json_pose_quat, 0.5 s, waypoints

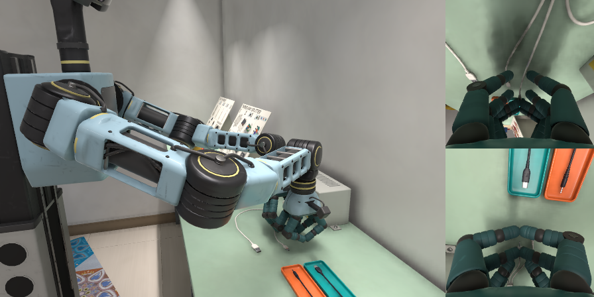R 546 -182 29, 0 0 -100, -99 -13 0, 0, tips 19 -7 108, 19 7 108, -19 6 108, -19 -7 108. L 538 -119 35, 5 -42 -91, 99 12 -1, 19, tips 19 18 132, 19 -18 131, -19 -18 131, -19 18 131. Base. Camera 230 -763 430, 21 95 -25, 97 -22 -3
{"right": {"position": [0.546, -0.182, 0.029], "rotation": [0.002, -0.750, 0.661, -0.001], "gripper": 0.000, "thumb": [0.019, -0.007, 0.108], "index": [0.019, 0.007, 0.108], "middle": [-0.019, 0.006, 0.108], "ring": [-0.019, -0.007, 0.108]}, "left": {"position": [0.538, -0.119, 0.035], "rotation": [0.161, 0.646, 0.731, -0.146], "gripper": 0.019, "thumb": [0.019, 0.018, 0.132], "index": [0.019, -0.018, 0.131], "middle": [-0.019, -0.018, 0.131], "ring": [-0.019, 0.018, 0.131]}, "base": [0.000, 0.000, 0.000]}

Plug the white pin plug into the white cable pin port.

{"right": {"index": [0.019, 0.006, 0.107], "middle": [-0.019, 0.006, 0.107], "ring": [-0.019, -0.006, 0.107]}, "left": {"position": [0.539, -0.128, 0.032], "rotation": [0.160, 0.651, 0.728, -0.146], "gripper": 0.020, "index": [0.019, -0.018, 0.132]}}
